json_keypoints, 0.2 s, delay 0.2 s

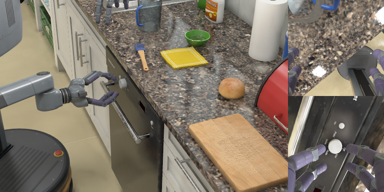R 533 85 787, 62 78 -7, -28 30 91, 42, tips 22 -31 176, 22 31 176, -22 31 176, -22 -31 176. L 434 313 992, 0 0 -100, 0 -100 0, 151, tips 22 88 176, 22 -88 176, -22 -88 176, -22 88 176. Camera 1276 -1346 1795, -32 77 -55, 92 39 1
{"right": {"points": [458.0, -8.9, 795.0, 541.3, 75.4, 758.6, 523.7, 94.2, 815.3], "thumb": [22.1, -30.5, 176.0], "index": [22.1, 30.9, 175.8], "middle": [-22.1, 31.0, 175.8], "ring": [-22.1, -30.9, 175.8]}, "left": {"points": [434.0, 312.6, 1111.6, 434.0, 227.1, 991.5, 433.9, 398.4, 991.7], "thumb": [22.1, 87.6, 175.9], "index": [22.1, -87.6, 175.9], "middle": [-22.1, -87.6, 175.9], "ring": [-22.1, 87.7, 175.9]}}

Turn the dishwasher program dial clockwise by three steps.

{"right": {"points": [463.2, 36.5, 776.6, 557.3, 112.0, 750.6, 539.4, 130.1, 802.2], "thumb": [22.1, -28.3, 175.8], "index": [22.1, 28.6, 175.6], "middle": [-22.1, 28.6, 175.6], "ring": [-22.1, -28.6, 175.6]}, "left": {"points": [433.8, 312.7, 1111.7, 433.8, 227.1, 991.6, 433.7, 398.4, 991.7]}}
